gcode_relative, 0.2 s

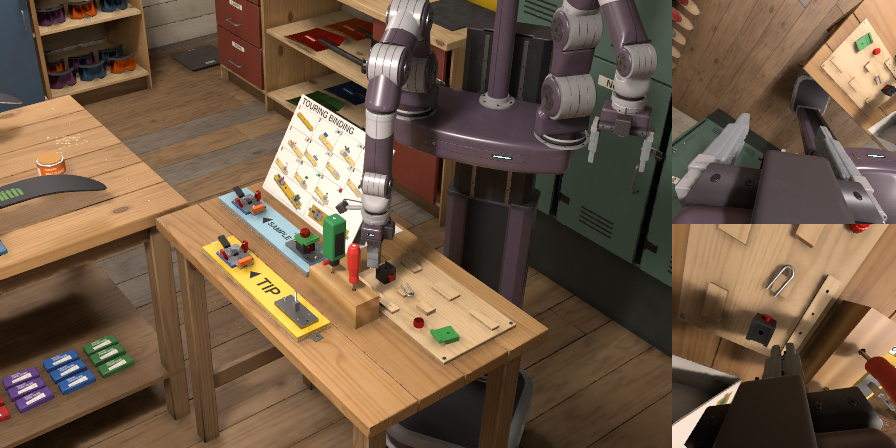R 328 -178 73, 1 0 -100, 99 13 1, 8. L 248 333 429, 0 0 -100, 0 -100 0, 94. Base. Camera 2002 431 1346, -77 -33 -55, -39 92 0

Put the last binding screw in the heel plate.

T1 G91 G1 X-1.7 Y41.2 Z18.9 A0.2 B0.1 C-12.0 S0.0
T2 G91 G1 X-0.1 Y0.4 Z-0.1
